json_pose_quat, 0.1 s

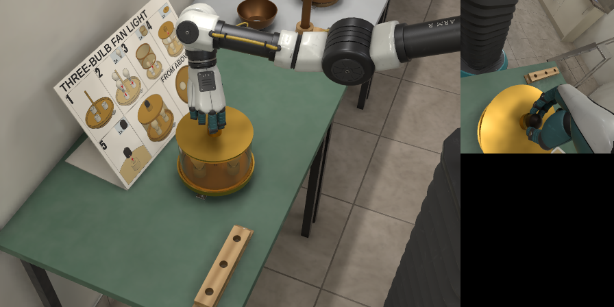R 554 -340 185, 3 -17 -98, -18 97 -18, 20, tips 15 28 124, 24 63 125, 6 64 125, -10 40 64, -21 39 58. Base. Camera 510 588 1115, 1 -66 -75, -100 0 -1
{"arm": {"position": [0.554, -0.340, 0.185], "rotation": [0.009, -0.090, 0.992, -0.089], "gripper": 0.020, "thumb": [0.015, 0.028, 0.124], "index": [0.024, 0.063, 0.125], "middle": [0.006, 0.064, 0.125], "ring": [-0.010, 0.040, 0.064], "little": [-0.021, 0.039, 0.058]}, "base": [0.000, 0.000, 0.000]}

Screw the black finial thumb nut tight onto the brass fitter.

{"arm": {"position": [0.556, -0.339, 0.186], "rotation": [0.002, -0.012, 0.996, -0.089], "gripper": 0.005, "thumb": [0.017, 0.050, 0.118], "index": [0.022, 0.053, 0.122], "middle": [0.006, 0.055, 0.121], "ring": [-0.010, 0.040, 0.061], "little": [-0.020, 0.040, 0.055]}}
